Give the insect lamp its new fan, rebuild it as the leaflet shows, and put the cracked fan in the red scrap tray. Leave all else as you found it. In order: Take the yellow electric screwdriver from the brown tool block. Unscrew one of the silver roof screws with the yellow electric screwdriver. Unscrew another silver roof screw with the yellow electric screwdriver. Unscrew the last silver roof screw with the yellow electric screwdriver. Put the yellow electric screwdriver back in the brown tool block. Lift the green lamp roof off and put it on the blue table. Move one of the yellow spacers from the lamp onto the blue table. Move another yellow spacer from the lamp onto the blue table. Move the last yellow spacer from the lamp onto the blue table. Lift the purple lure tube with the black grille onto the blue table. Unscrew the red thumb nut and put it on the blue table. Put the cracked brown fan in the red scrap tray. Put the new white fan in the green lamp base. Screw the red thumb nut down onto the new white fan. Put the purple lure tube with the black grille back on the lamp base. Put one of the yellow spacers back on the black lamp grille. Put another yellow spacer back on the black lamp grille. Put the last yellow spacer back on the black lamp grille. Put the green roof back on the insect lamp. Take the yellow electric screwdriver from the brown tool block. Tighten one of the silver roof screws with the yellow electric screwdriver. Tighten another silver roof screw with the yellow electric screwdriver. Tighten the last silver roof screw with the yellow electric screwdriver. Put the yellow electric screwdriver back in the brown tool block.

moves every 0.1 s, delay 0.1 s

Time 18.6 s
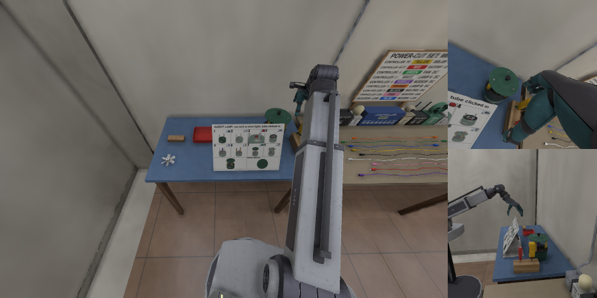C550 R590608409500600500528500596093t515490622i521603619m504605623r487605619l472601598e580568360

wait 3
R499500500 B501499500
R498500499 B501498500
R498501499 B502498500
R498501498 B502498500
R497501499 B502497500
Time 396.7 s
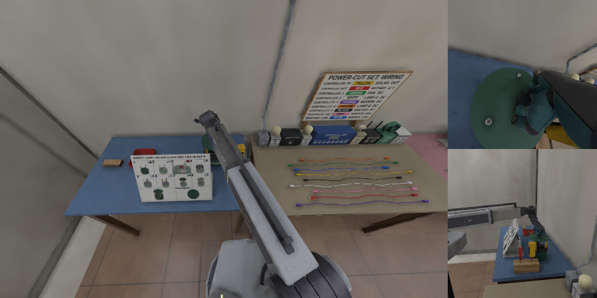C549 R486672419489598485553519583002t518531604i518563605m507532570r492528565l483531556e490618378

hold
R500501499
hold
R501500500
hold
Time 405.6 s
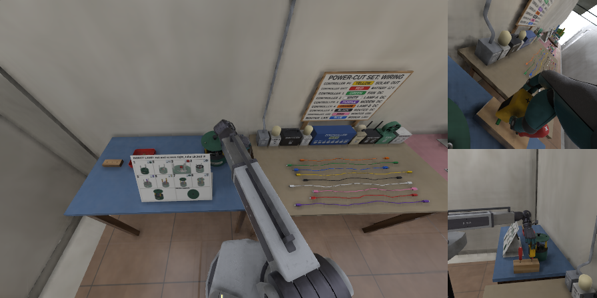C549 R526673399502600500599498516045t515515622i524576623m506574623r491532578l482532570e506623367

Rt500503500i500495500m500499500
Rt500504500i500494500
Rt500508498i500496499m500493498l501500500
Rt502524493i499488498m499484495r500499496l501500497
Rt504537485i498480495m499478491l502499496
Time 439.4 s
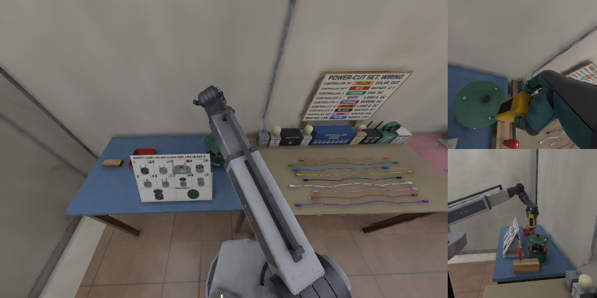C549 R499626403502600496551502586035t507519621i524566623m509570623r492528564l483531556e497583357

R501504500
hold
R500502500
R500499500
Ri497482495
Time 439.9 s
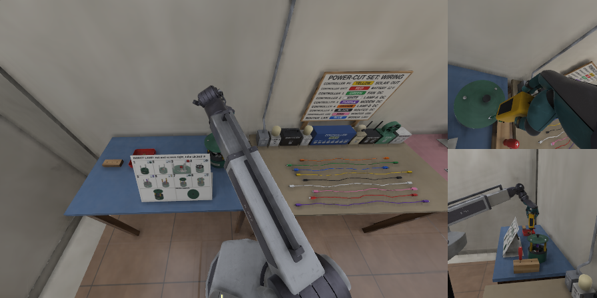C549 R499626403502600496551502586034t505519621i524566622m509570623r492528564l483531556e496583358

hold
Rt516542483i497483495
hold
hold
R501499500499492500500
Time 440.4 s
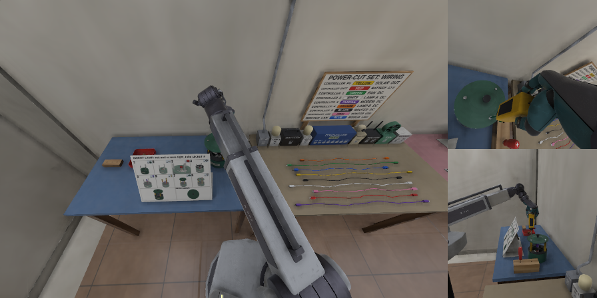C549 R499626403502600496551502586034t505519621i525566623m509570623r492528564l483531556e496583357

R500499500499483500500
R500499500500484500500
R500499500500489501500
R501497500
R501495500
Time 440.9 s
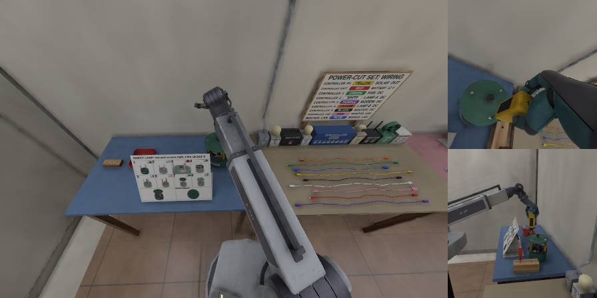C549 R498626403503600496530503595036t511518622i525567623m508570623r492528564l483531556e501582355

R501492500500503500500
R501489501500507500500
R502487501500511500500
R503486500500512500500
R511491499500513500500t507543482i497481494m497477490
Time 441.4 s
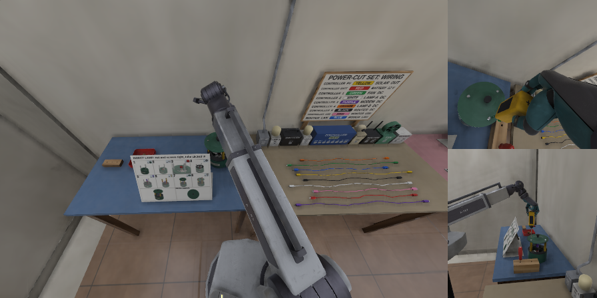C549 R499621403502600496541502591036t511518622i525567623m508570623r492528564l483531556e499579356

R520497498500513500500
R528501497500515499500
R532503496500517499500
R532505496500518500500
R529506496500519500500
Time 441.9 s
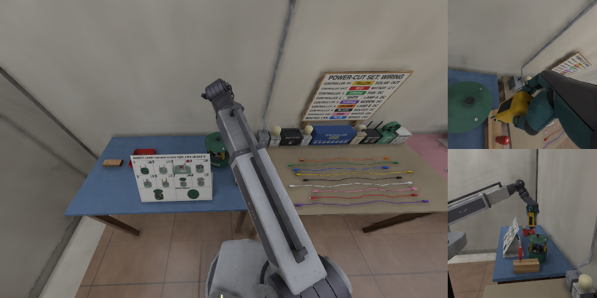C549 R513621401501600496567502574035t509518622i525567623m507570623r492528564l483531556e504578358

R526509497499519499500
R524512498499518499500
R521518498500517500500t507543482
R519523498500517500500
R516531498500518499500
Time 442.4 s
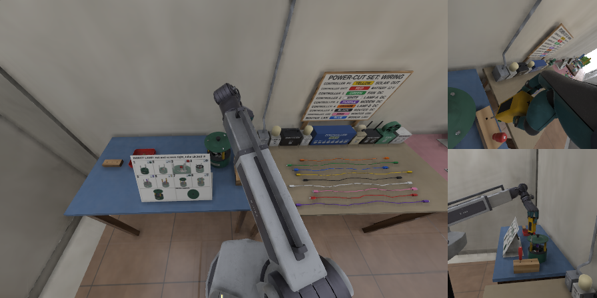C549 R524628400500600496586502550035t508518622i525567623m508570623r492528564l483531556e508583362

R512538499500518499500
R507542499500517499500
R503540500500515500500
R501532500500510500500
R501522500500505500500
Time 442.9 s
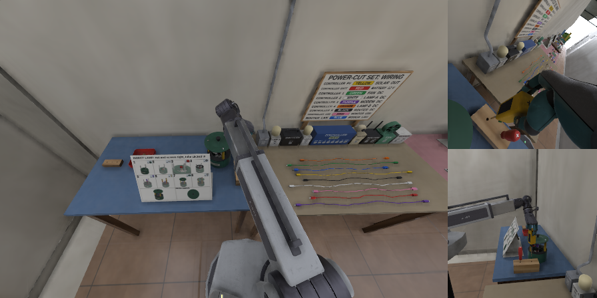C549 R528649399499600496598501522035t507518621i525567623m508570623r492528564l483531556e509600367

R501510500
R501502500
hold
hold
hold
R502506500
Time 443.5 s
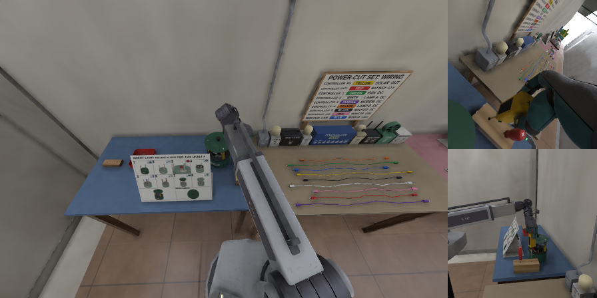C549 R528653399499600496598501519035t507518621i525567623m508570623r492528564l483531556e508605368

R504513499
R503515499
R502512500
R501506500
R501502500
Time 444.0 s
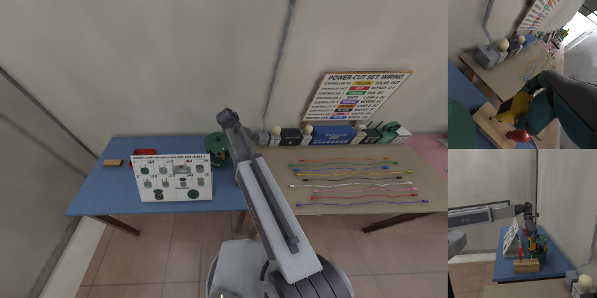C549 R529659399499600496598501520035t507518621i525567623m508570623r492528564l483531556e509610368

hold
hold
R500508500
R500517500
R500523500500500499500
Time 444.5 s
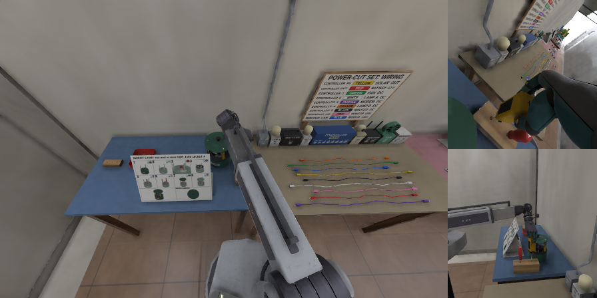C549 R528662399499600496598501519035t507518621i525567623m508570623r492528564l483531556e509612368

R500524500
R499522500
R500517500
R500509500
R501503500t506533490i497486496m498482493
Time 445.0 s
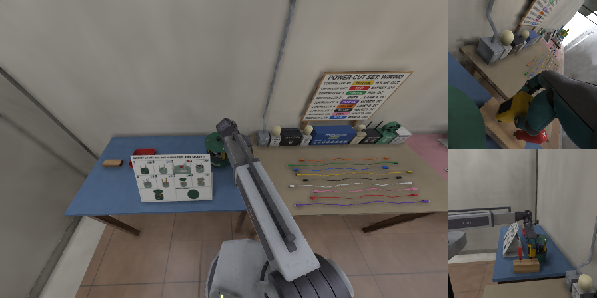C549 R528673399500600496598500519035t507518621i525567623m508570623r492528564l483531556e508622368

Rt502512498i499495499m499494498r500500499
Rt501500500i500501500m500501500r500500501
Rt501500500r499500500
Rt501500500i500501500m500501500r500500499
Rt500500499r500500499
Rt500498500i500503500m500503500
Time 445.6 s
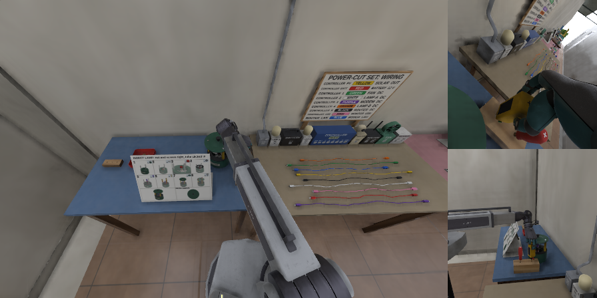C549 R528673399500600496598500519040t507516621i525569623m507572624r492528565l483531556e508622368

Rt503496500i500508500m500506499r500500503l500499503
Rt506496500i500511500m500508499l499500508
Rt506496500i500511500m499509499r499502507l499500506
Rt504495501i499511500m499509500r499501506l500502509
Rt503493501i499509500m499510500
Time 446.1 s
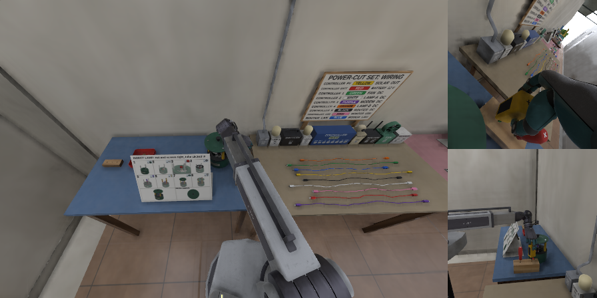C549 R528673399500600496598500519054t512511621i525580623m507581623r492529569l482530562e508622368

Rt502493500i499509499m500509500r500501503l500501506
Rt501495500r500501503
Rr500501503
Rl500501502
hold
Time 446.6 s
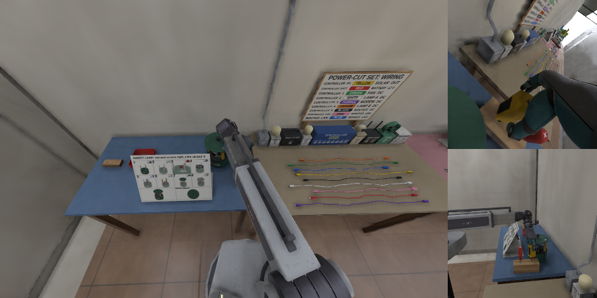C549 R528673399500600496598500519075t515503622i523592622m507593623r492531578l482532570e508622368

hold
R500489500
R500477500
R499469501
R497468502t500502500i500492501m500498500
R489474506500498500500t500505500i500489501m500494500
